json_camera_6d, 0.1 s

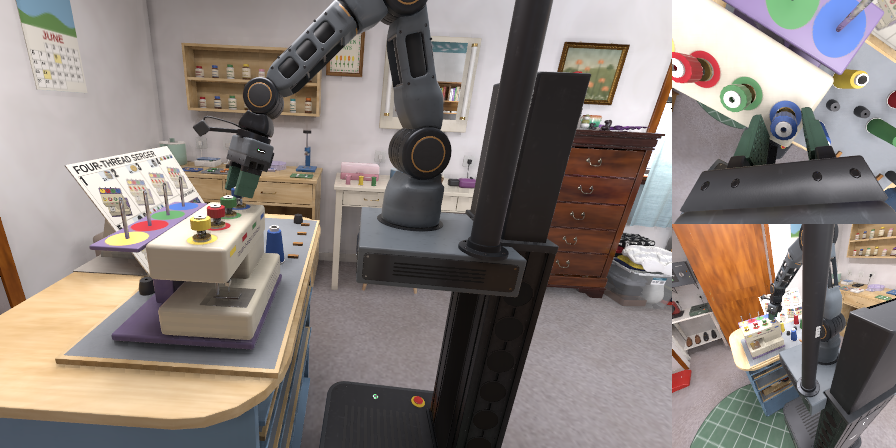R -203 -75 679, -30 95 12, -61 -29 74, 42. Base. Camera 406, 5 -94 -33
{"arm": {"position": [-0.203, -0.075, 0.679], "rotation": [-0.731, -0.149, -0.666, -0.612, -0.289, 0.736], "gripper": 0.042}, "base": [0.000, 0.000, 0.000]}

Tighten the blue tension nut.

{"arm": {"position": [-0.203, -0.075, 0.679], "rotation": [-0.734, -0.140, -0.664, -0.612, -0.289, 0.737], "gripper": 0.042}, "base": [0.000, 0.000, 0.000]}
